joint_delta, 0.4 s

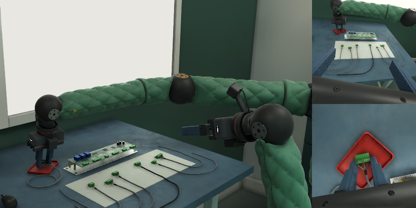R joints 95 12 -100 38 -93 85 80, 1112 -175 22, 14 -19 -97, -80 -59 0, 26. L joints 43 26 4 124 -95 93 -12, 677 226 271, 41 -85 -33, -91 -41 -7, 110. Torso joints 473. Camera 966 1158 606, -17 -95 -27, -99 16 3

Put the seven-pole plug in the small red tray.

R498498501495501500497489
